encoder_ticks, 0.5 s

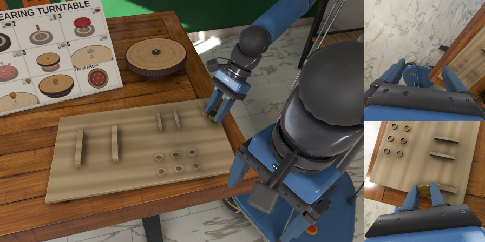R joints -14 -26 107 -8 -52 -164, 369 -169 41, 50 1 -87, 2 -100 0, 31. L joints -5 18 97 5 -109 -168, 553 158 211, 10 -9 -99, 9 -99 10, 94. Torso joints 757. Base. Camera 760 265 584, -38 -60 -70, -84 55 -1
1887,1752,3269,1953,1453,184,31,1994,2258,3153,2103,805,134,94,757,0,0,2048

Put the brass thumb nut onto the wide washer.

1888,1741,3329,1959,1406,175,0,1994,2258,3153,2103,805,134,94,757,0,0,2048
